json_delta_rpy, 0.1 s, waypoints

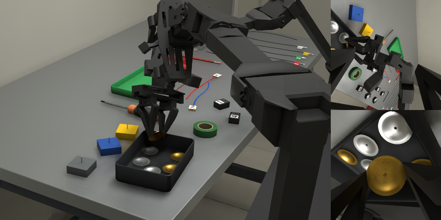R 430 -27 63, -20 50 -84, -36 -84 -41, 38. L 391 92 295, 58 -53 -62, 35 -52 78, 66. Camera 0 1027 660, 33 -84 -43, -92 -38 3

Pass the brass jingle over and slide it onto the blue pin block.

{"right": {"position": {"x": 13.0, "y": -5.5, "z": -5.0}, "rotation": {"roll": -6.8, "pitch": -13.7, "yaw": 10.0}, "grip": 0.42}, "left": {"position": {"x": -0.2, "y": -0.4, "z": 0.2}, "rotation": {"roll": 0.0, "pitch": 0.6, "yaw": 0.3}}}
